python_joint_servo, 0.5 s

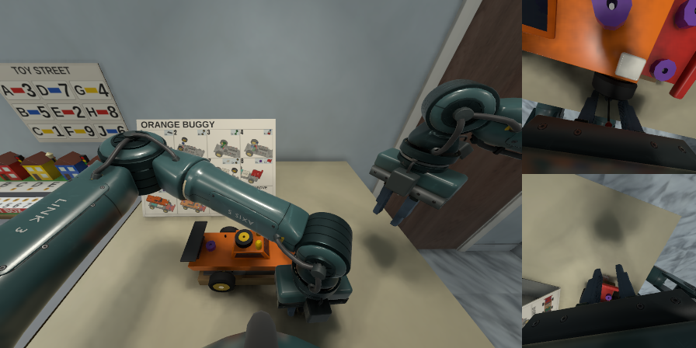R joints 109 65 -90 122 -74 100 118, 362 -258 163, 1 0 -100, -86 -52 -1, 25. L joints 95 -3 -99 113 -89 80 119, 247 -80 24, -1 0 -100, 6 -100 0, 35. Torso joints 266. Base. Head 0 35. Camera 117 0 431, 82 0 -57, 0 -100 0
right.servo_j([1.906, 1.130, -1.564, 2.132, -1.287, 1.747, 2.055])
right.gripper.move(0.025)
left.servo_j([1.660, -0.047, -1.724, 1.979, -1.546, 1.388, 2.081])
left.gripper.move(0.035)
torso.move(0.266)
base.move(0.000, 0.000, 0.000)
head.move(0.001, 0.610)

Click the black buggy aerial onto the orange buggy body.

left.servo_j([1.646, -0.048, -1.744, 1.976, -1.568, 1.375, 2.083])
left.gripper.move(0.007)
head.move(0.004, 0.610)
